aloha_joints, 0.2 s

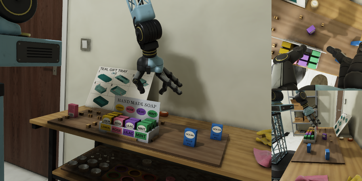R joints 4 38 -30 129 100 35 -53, 606 -215 997, 44 11 -89, 37 -93 7, 64, tips 0 -44 176, 30 125 157, 0 43 178, -30 125 157. Torso joints 641. Base. Camera -335 -731 1155, 83 53 -15, 55 -83 8
[0.073, 0.663, -0.517, 2.251, 1.746, 0.605, -0.920, 0.42, 0.000, -0.044, 0.176, 0.030, 0.125, 0.157, 0.000, 0.043, 0.178, -0.030, 0.125, 0.157, 0.641, 0.000, 0.000, 0.000]

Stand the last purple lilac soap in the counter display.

[0.068, 0.751, -0.484, 2.090, 1.473, 0.692, -0.903, 0.41, 0.000, -0.044, 0.176, 0.030, 0.125, 0.157, 0.000, 0.042, 0.178, -0.030, 0.126, 0.156, 0.641, 0.000, 0.000, 0.000]
